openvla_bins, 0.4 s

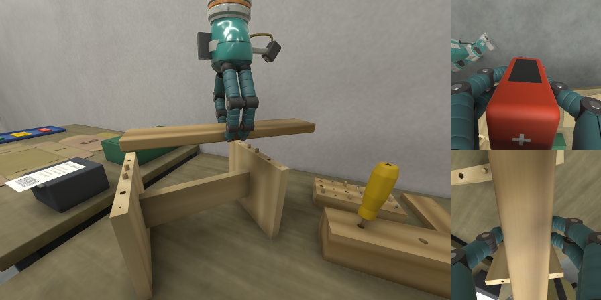R 6 -42 282, 0 93 38, 32 36 -88, 53, tips 0 -34 144, 12 36 146, -12 36 146. L -527 -49 -55, -1 94 35, -84 -20 51, 35, tips 0 25 144, 12 -27 146, -12 -27 146. Base. Head 0 22. Camera 1068, 0 -93 -38

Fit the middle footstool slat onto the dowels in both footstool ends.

143 128 163 129 111 121 76 128 128 128 128 128 128 128 128 128 128 128 128 128 128 128 40 128 128 128 128 128 128 128 128 128 128 128 128 128 128
